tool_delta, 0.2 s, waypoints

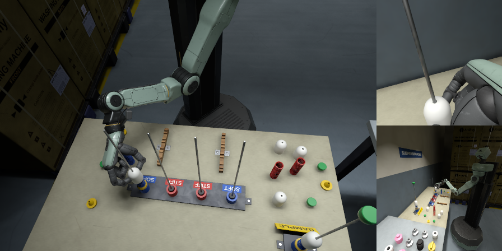R -239 747 306, 57 71 -40, -60 3 -80, 20, tips 22 29 129, 23 82 130, 8 54 76, -13 51 67. Base. Camera 888, -7 83 56, 100 8 0

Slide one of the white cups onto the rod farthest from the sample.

R498500502500500500485t500506498i501492498m500499501r500500500 B500500500
